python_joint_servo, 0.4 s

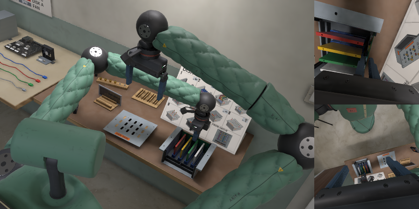R joints 132 29 -75 112 -41 105 -85, 425 0 484, 0 0 -100, 0 100 0, 110. L joints 110 16 -107 92 109 -78 -15, 773 -103 71, 0 -1 -100, 100 5 0, 12. Torso joints 505. Base. Camera -243 -410 1034, 70 37 -61, 55 -82 13
right.servo_j([2.306, 0.509, -1.304, 1.951, -0.717, 1.832, -1.488])
right.gripper.move(0.110)
left.servo_j([1.920, 0.274, -1.873, 1.606, 1.903, -1.353, -0.270])
left.gripper.move(0.012)
torso.move(0.505)
base.move(0.000, 0.000, 0.000)

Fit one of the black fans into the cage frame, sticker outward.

right.servo_j([2.306, 0.507, -1.304, 1.951, -0.717, 1.832, -1.488])
left.servo_j([2.004, 0.354, -1.876, 1.668, 1.959, -1.384, -0.084])
